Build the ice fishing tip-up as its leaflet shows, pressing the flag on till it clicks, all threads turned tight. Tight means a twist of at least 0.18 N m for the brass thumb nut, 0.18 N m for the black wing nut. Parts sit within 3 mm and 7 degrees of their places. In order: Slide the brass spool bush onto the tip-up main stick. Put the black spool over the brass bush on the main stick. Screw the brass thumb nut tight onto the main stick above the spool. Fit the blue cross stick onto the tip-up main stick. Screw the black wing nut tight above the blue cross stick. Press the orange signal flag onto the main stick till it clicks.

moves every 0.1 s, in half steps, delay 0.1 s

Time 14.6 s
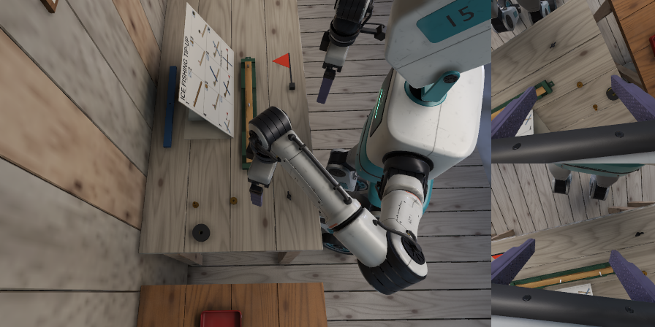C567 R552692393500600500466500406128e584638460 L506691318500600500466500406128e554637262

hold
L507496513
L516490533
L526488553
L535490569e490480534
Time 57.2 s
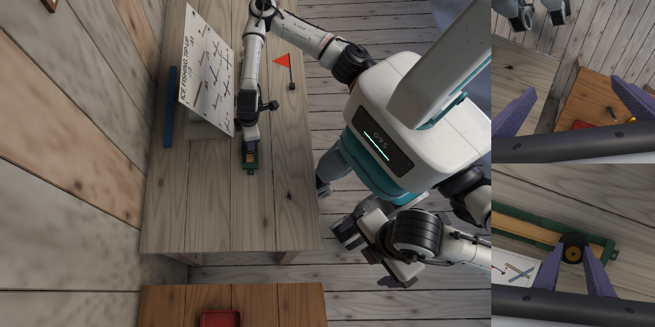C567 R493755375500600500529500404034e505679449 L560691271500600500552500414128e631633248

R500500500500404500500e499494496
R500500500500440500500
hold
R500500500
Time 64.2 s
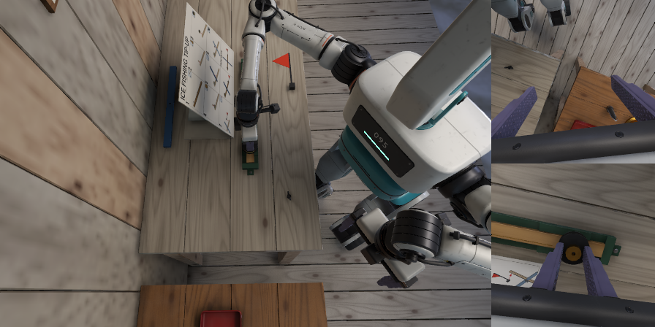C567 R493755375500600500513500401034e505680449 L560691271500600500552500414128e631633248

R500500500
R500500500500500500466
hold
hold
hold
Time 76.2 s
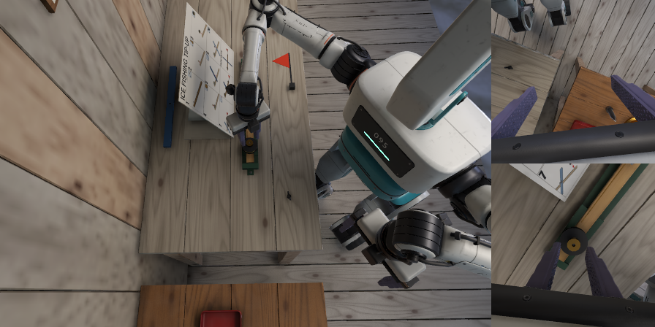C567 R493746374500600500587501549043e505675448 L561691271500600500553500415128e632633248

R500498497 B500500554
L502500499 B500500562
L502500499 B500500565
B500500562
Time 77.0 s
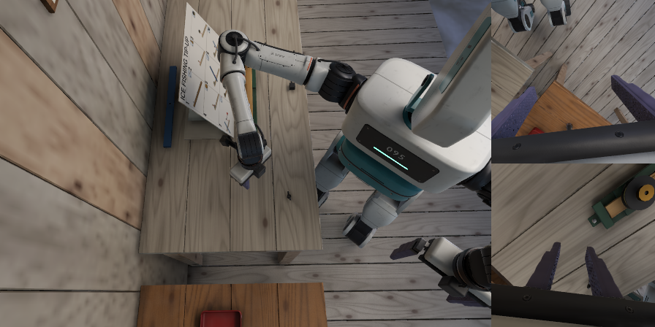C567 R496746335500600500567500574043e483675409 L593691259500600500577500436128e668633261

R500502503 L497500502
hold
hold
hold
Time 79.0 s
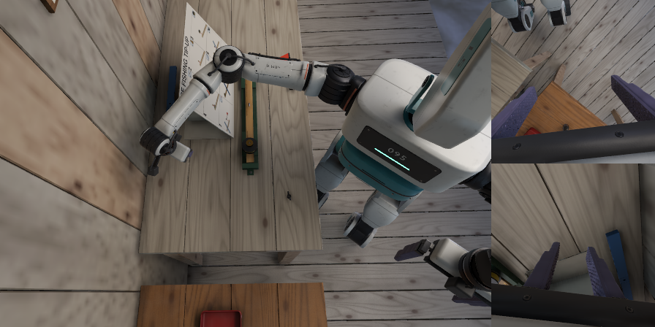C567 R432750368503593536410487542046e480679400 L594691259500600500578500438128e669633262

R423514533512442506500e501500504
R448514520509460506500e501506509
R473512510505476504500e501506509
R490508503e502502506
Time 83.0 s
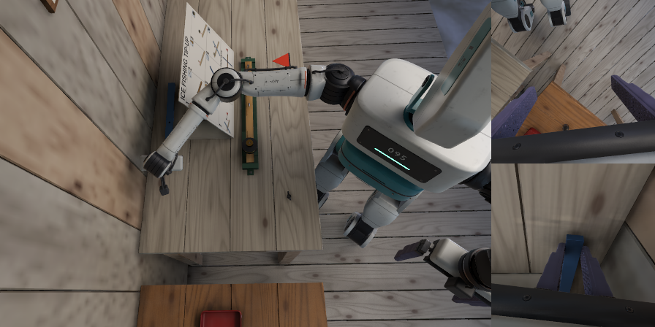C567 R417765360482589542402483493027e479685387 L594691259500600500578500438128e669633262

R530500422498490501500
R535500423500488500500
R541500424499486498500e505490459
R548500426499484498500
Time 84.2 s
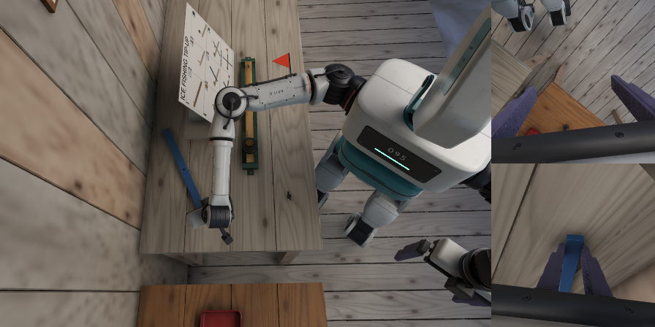C567 R453764316465589529414482453027e482680368 L594691259500600500578500438128e669633262

R576500479499470498500
R568500488500472497500
R558502495500476497500e502490499
R543504498500482500500e502490499
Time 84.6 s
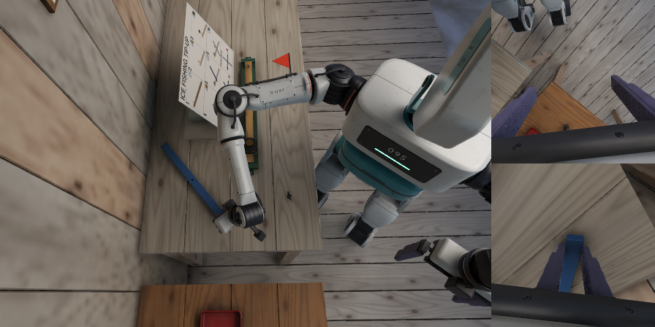C567 R469764312460589521427482434027e482679368 L594691259500600500578500438128e669633262

R530504501500486500500
R516504501
R506504501500500497523
hold
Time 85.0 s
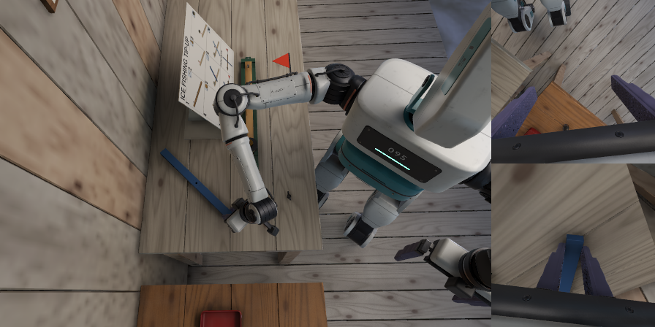C567 R475765312458589517433482428027e483677367 L594691259500600500578500438128e669633262

R500504500
hold
R500504500500500500500
hold
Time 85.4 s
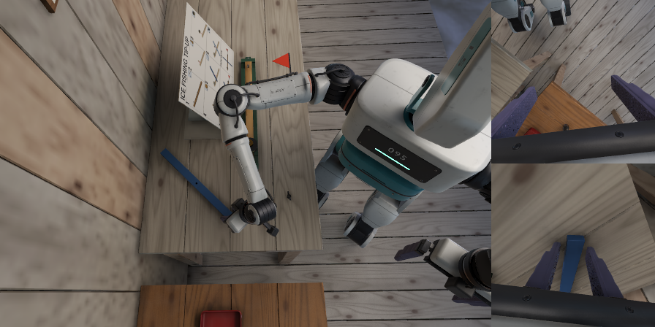C567 R475765312459589518432483429050e483677367 L594691259500600500578500438128e669633262

hold
hold
R500458500
R500416500
R500400500
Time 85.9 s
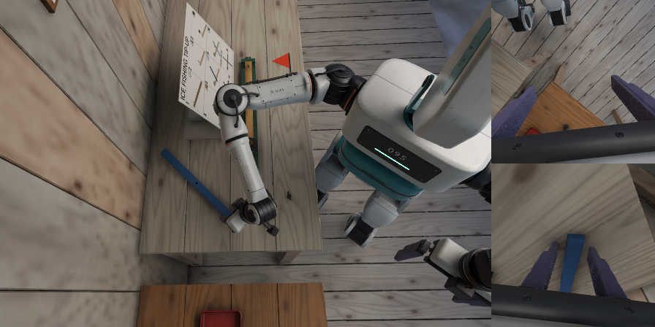C567 R475762312458589518432482429050e483676368 L594691259500600500578500438128e669633262

R500410500
R500446500
hold
hold
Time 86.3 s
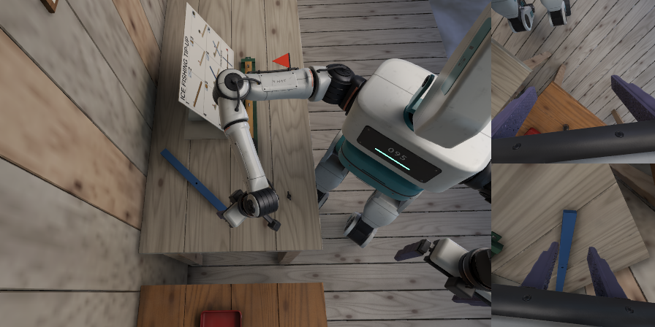C567 R475744312458589517432482429050e483668372 L594691259500600500578500438128e669633262

hold
R500500500
hold
B498500497
B493500488
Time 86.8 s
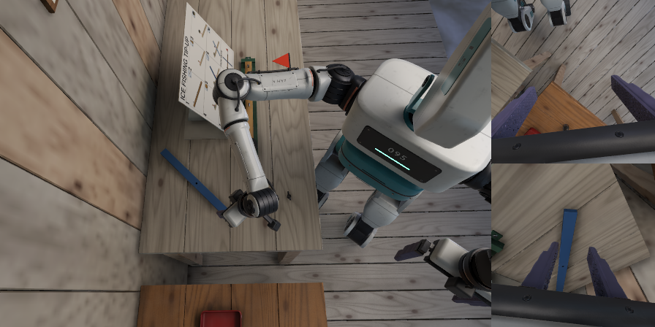C567 R475744312458589518432482429050e483668371 L594691259500600500578500438128e669633262

B486500476
R501500504 L500498503 B479501464
B472501454
L500500503 B467502444
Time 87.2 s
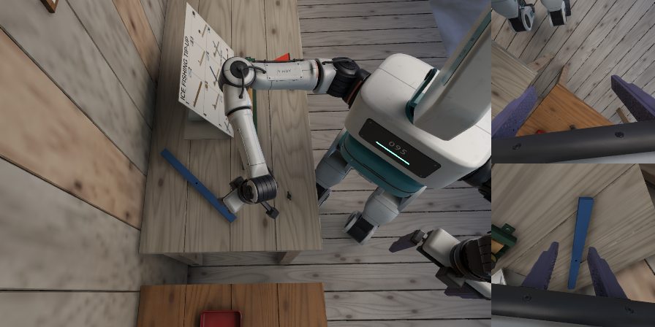C567 R476744326460589521427483433050e488668384 L591691265500600500574500433128e666633263

R500498503 B462502436
B459502431
B456503427
B456503425
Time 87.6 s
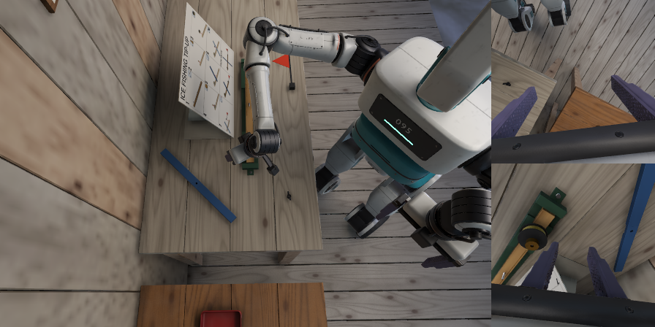C567 R483744365464589528416483448050e506668420 L584691283500600500560500420128e657633266

B456503425
R500500500 B458503428
B460503433
B464502440
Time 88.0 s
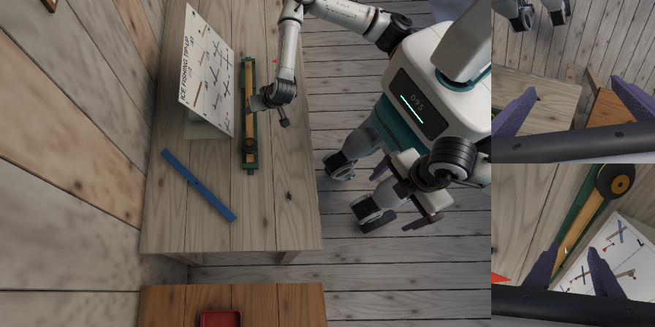C567 R501744408472589535407482469050e536668456 L581691305500600500540500408128e648632272

B469502448
B475501457
B481501468
R498500497 B489500480
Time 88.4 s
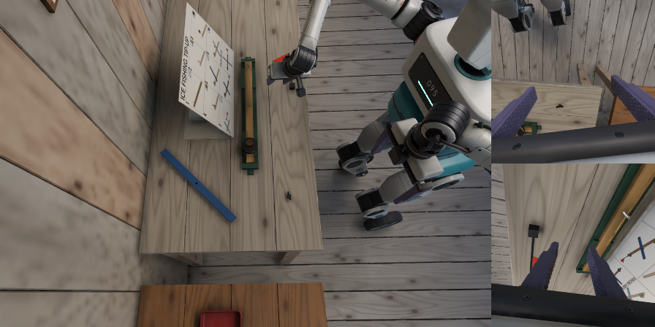C567 R520744436478589539403482485050e563668478 L582691321500600500524500403128e643632277

B497500491
R498502497 L498502497 B507500493
B519500485
B532499472
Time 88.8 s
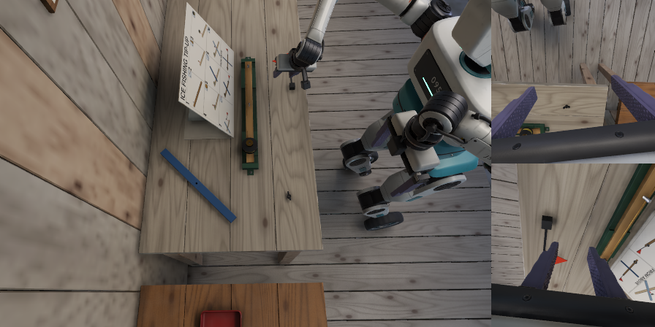C567 R524743442479589540402482489050e569668482 L581691324500600500520500402128e640633278

R497504502 B544498462
B553498455
B558497450
L498500501 B560497447
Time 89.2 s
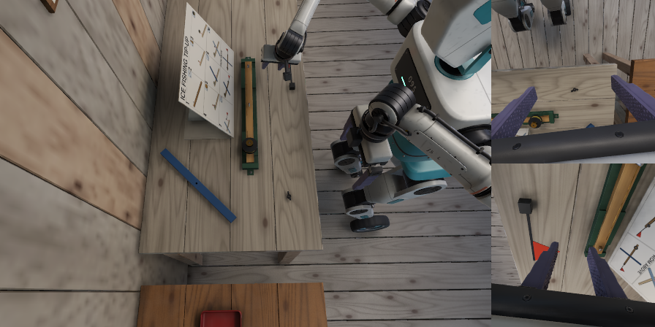C567 R512744454484589542402482500050e561668488 L556691330500600500509500400128e610633278

R501500502 B559497448
B555497452
B548498459
B538499467
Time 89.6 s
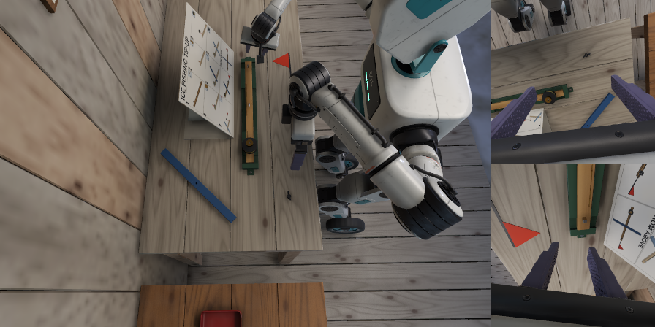C567 R498744473491589544403483515050e552668500 L522691345500600500493500400128e566633285

R502498499 B526499477
B513500488
R500498497 L505498496
hold
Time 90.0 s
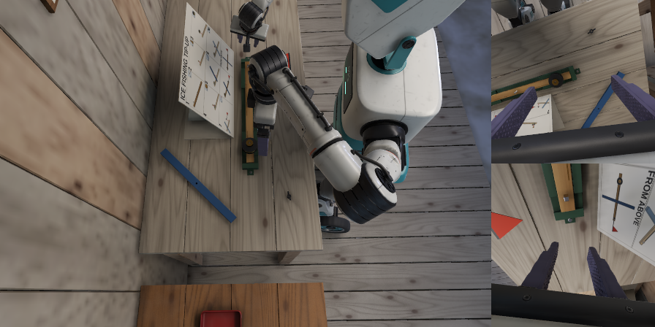C567 R492744483495589545404483523050e548668506 L506691354500600500485500401128e546633290

hold
hold
hold
L500500500
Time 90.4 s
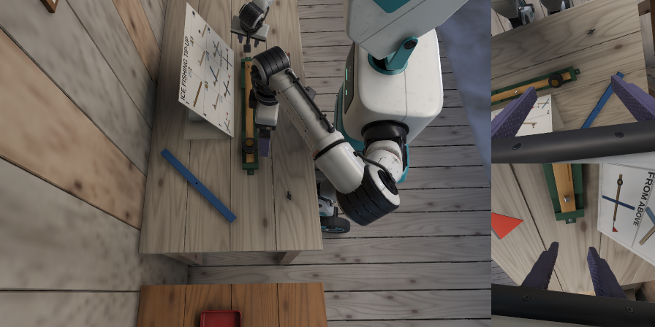C567 R492744483494589545404482523050e548668505 L507691353500600500486500401128e547633290

hold
hold
R492502481499476498539
R482502461496450495500
R476504443497430492500
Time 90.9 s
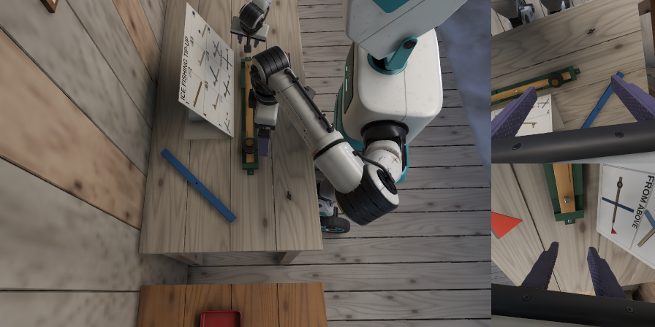C567 R492744481491589544403483516050e548668505 L507691353500600500486500401128e547633290

R472506431497414492500
R472508427499408491500
R472508427500408490500e499498498
R472510424500408490500e495502496
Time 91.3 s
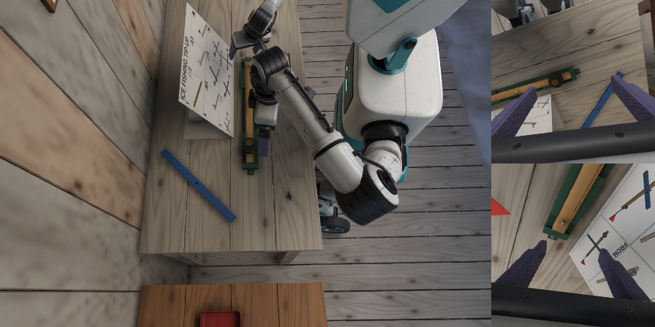C567 R486745467473591532411489456089e547669505 L507691353500600500486500401128e547633290

R475512424502408489500e492508496
R476516426503408490500e489508491
R479518429505412494500
R486520446506430495500
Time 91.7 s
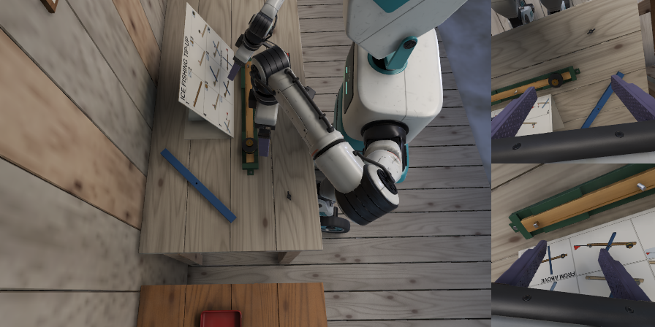C567 R480748450466593511460496408089e545670503 L507691353500600500486500401128e547633290

R491518467505450496500
R495512486502472499500
R499506496500488500500
R500502500
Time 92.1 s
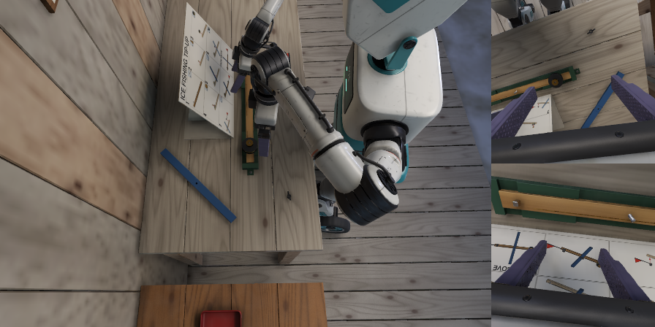C567 R478752442466594500499500400089e543672502 L507691353500600500486500401128e547633290

hold
hold
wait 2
R500522500
R500542500
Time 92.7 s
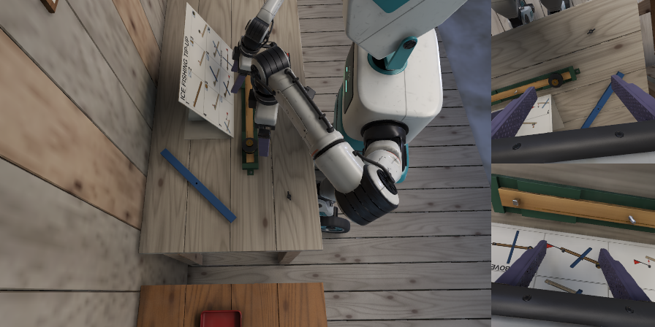C567 R478752442466594500501500400089e543672502 L507691353500600500486500401128e547633290

R490542500
R480530500
R474518499
R468506501
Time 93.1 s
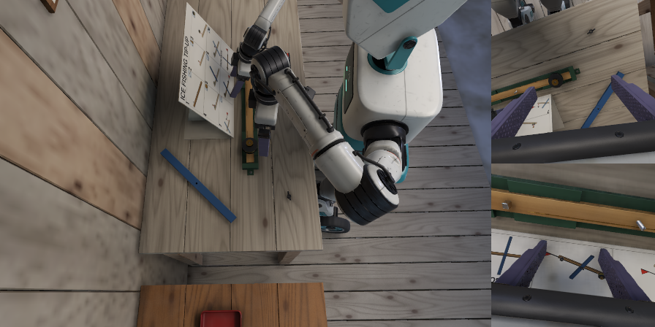C567 R476760442466594500501500400089e541677501 L507691353500600500486500401128e547633290

R466502500
R464500499
R466500500
R466500500
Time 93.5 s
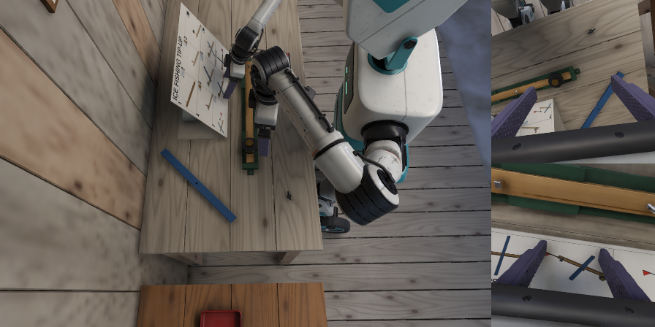C567 R469761441466594500501500400089e538678497 L507691353500600500486500401128e547633290

R466500500
R464500499
R466500500
R466500500
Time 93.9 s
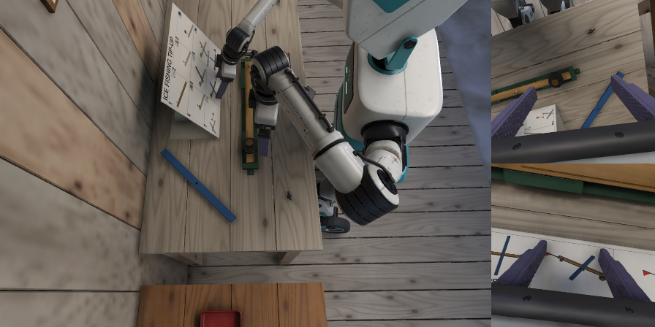C567 R461761441466594500501500400089e535679493 L507691353500600500486500401128e547633290

R464500501
R466500500
R466500500
R466500500
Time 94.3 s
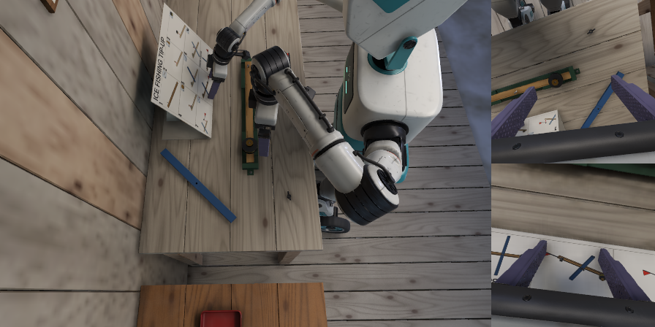C567 R453761441466594500501500400089e532681489 L507691353500600500486500401128e547633290

R466500500
R467500499
R477500499
R487500499
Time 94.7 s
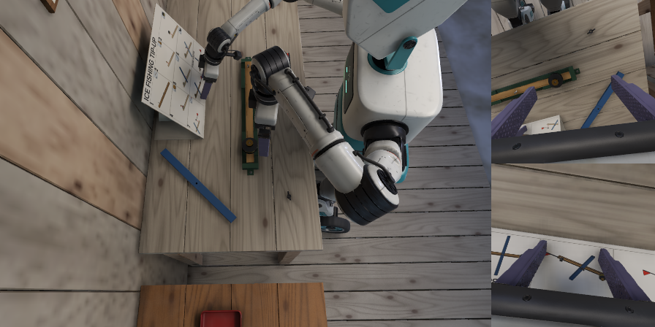C567 R446761441466594500501500400089e529683484 L507691353500600500486500401128e547633290

hold
hold
hold
L510510476500502500460
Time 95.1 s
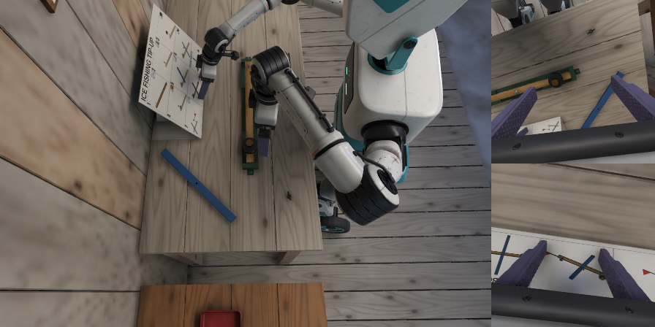C567 R444760441466594500501500400089e529683483 L507691353500600500486500401128e547633290

L521518448500506500460
L529526425500510500460
L534532411500512500460
L535534405500512500460
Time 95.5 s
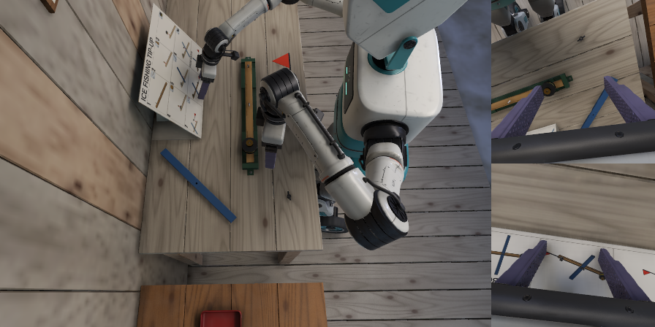C567 R444760441466594500501500400089e529683483 L512696340499600500480500402094e551638280

L536536403499512498468
L534538404499512498500
L532538411497510500500
L522528438497506500500
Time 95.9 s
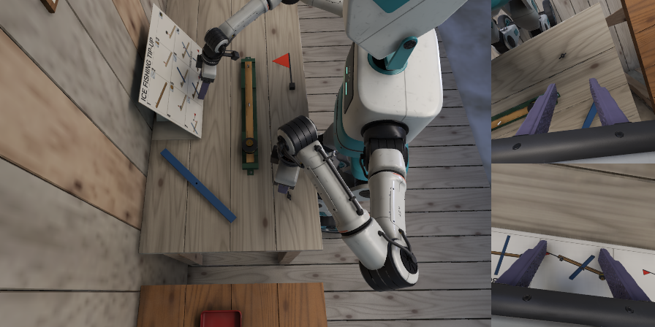C567 R444761441466594500501500400089e529683483 L520704319499600501471501404056e561658263

L510514466496504498500
L503508480
L504508482499502498500
L504510482
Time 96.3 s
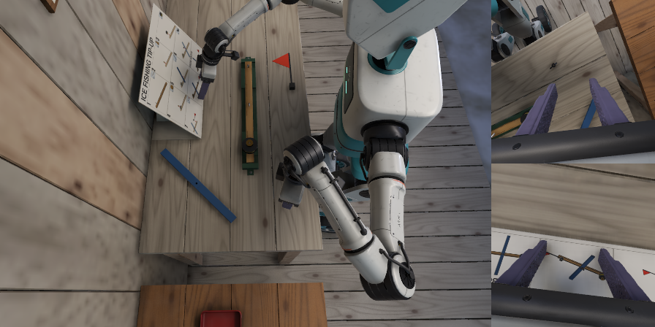C567 R444761441466594500501500400089e529683483 L522707312500600500469500405056e564670258

L505510479500502500500
L503508480e511518495
L504508482497502500500e512508496
L504508482e516506496
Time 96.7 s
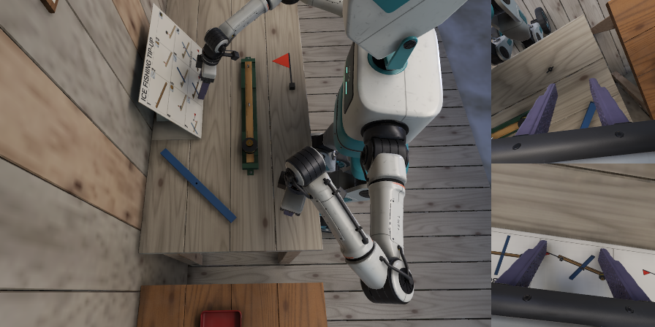C567 R444761441466594500501500400089e529683483 L523709307500600501467500406056e566676256

L504510482500502500500e522504496
L502512482500504500500e521508495
L499516481500504500500e519508496
L497518482e529494496
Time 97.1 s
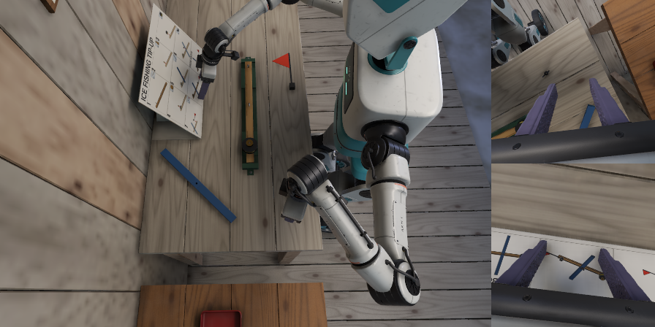C567 R444761441466594500501500400089e529683483 L524712303500600500465500406056e570678255

L498518480500502500500
L499518478
L498518480498504501500e528486502
L496518481
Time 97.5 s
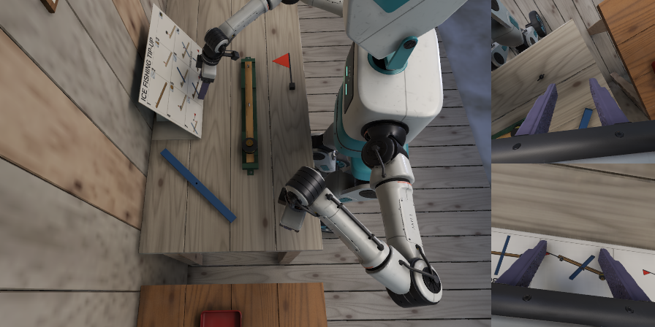C567 R444761441466594500501500400089e529683483 L523716299500600500463500407056e578674255

L493520483500504500500
L468536496500506500500
L436554514500510500500
L422554532500512500500
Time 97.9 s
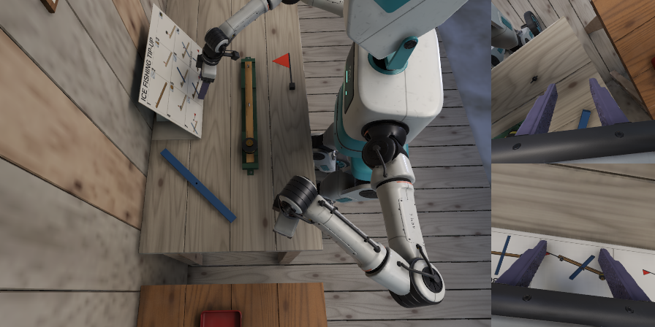C567 R445760441466594500501500400089e529683483 L518723297500600500459500409056e579675255

L424542545500510500500e370614525
Re499494498 L423534558498510501500e380586539
L418528564497512502500e392546548
L419528566498512501500e405528553
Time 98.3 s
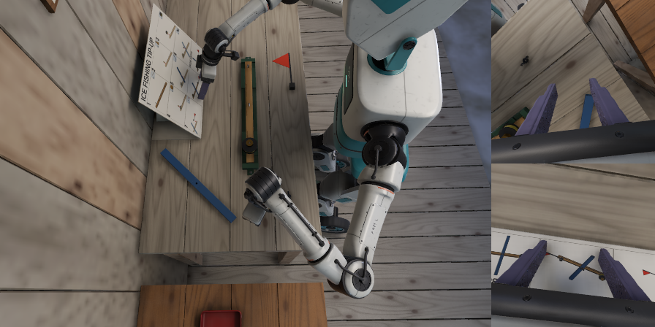C567 R444760441466594500501500400089e529683483 L501732308501600500451500413056e553696260

L420528567501512502500e420512550
L420528570501510502500e431492548
L419526568500510503500e435480550
L418526567500512503500e438478554
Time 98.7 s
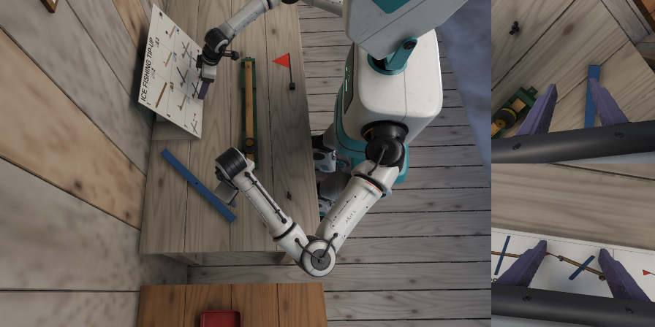C567 R444761441466594500501500400089e529682482 L483738323501600500444500417056e533698271

L418526567501512502500e440488563
L416526565502512503500e443494568
L415528564502512503500
L413532558501512502500
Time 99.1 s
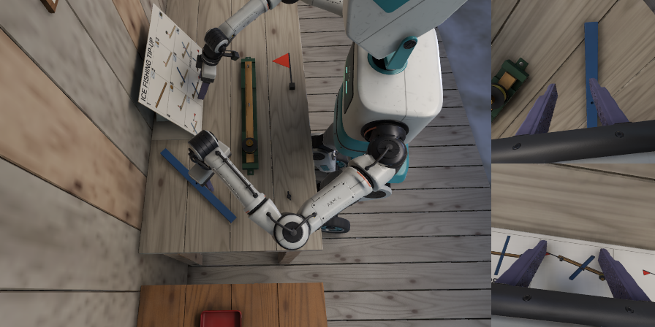C567 R444761441466594500501500400089e529682482 L465744337501600499436500423056e519695286

L412538549501512502500
L425536527502508503500
L447532501501506504500
L469522491
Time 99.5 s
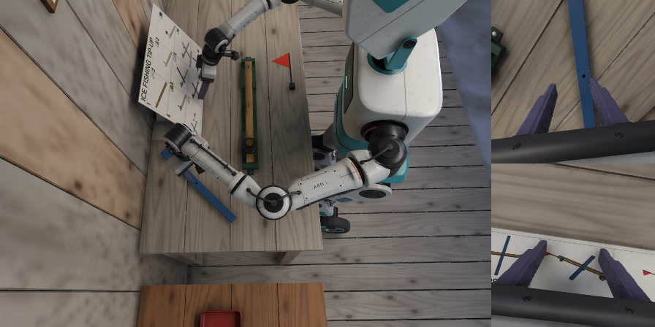C567 R444761441466594500501500400089e529682482 L448752345501600500431501428056e510696304

L485512493501502502500
hold
L497502500
hold
hold
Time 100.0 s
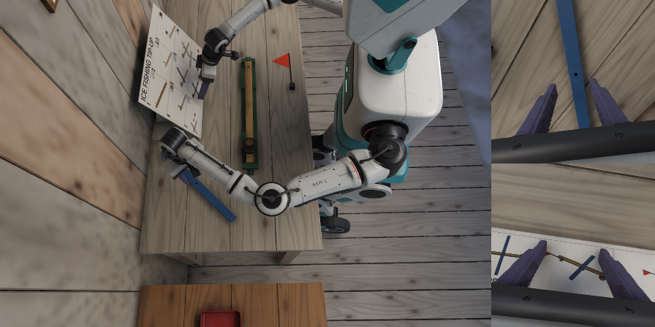C567 R444761441466594500501500400089e529682482 L445754344500600500429500429056e509696306

hold
L502520489500498500500
L503540480
L504548485500498500500
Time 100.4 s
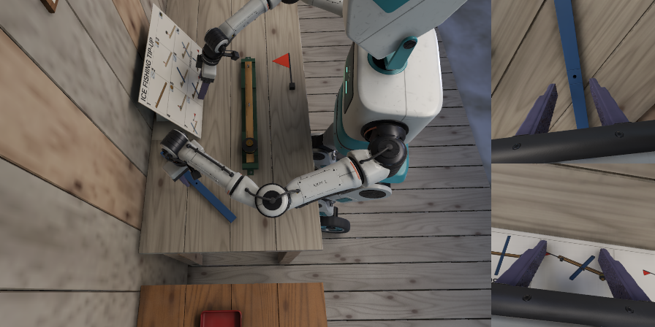C567 R444761441466594500501500400089e529682482 L445757342500600500430500429056e509697306

L501546494
L500536500
L500522500
L500510500
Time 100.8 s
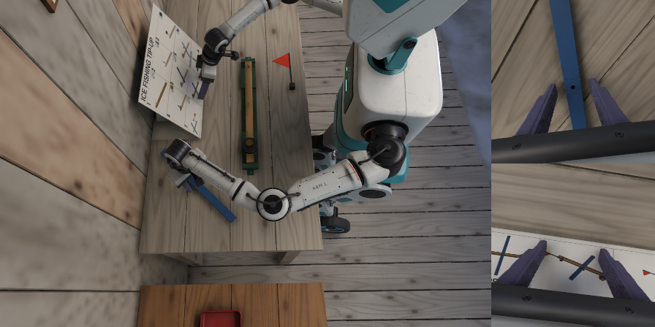C567 R444761441466594500501500400089e529682482 L445766341500600500430500428056e510702304

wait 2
L500500500500500500460
L500500500500500500460
L500500500500500500460
hold
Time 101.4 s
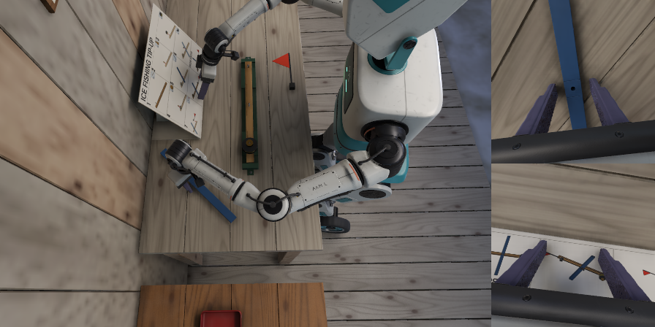C567 R444761441466594500501500400089e529682482 L445767341500600500430500428056e510703304

L500498500500500500460
hold
hold
L500500500
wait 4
R511480509 L503472500500496500500
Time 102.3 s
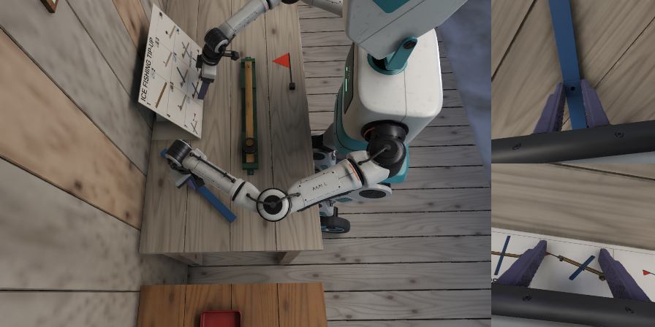C567 R444761441466594500501500400089e529682482 L445767341500600500430500428027e510703304

R527458517 L514446502500492500500
R545442529 L544436510500486500500e510476466
R559440537 L571440516500480500500
R568446542 L586450524502478499500
